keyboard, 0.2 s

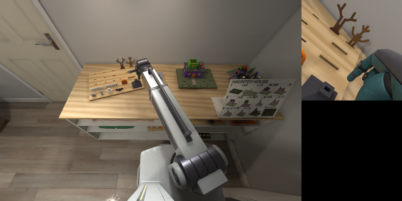R -98 677 677, -1 100 0, -29 -1 96, 19, tips 22 19 122, 21 76 123, 5 29 74, -8 26 70, -17 29 63. Base. Head 0 57. Camera 799, 0 84 54, 100 0 0

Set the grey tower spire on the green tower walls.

> a12 f11 s3 q1
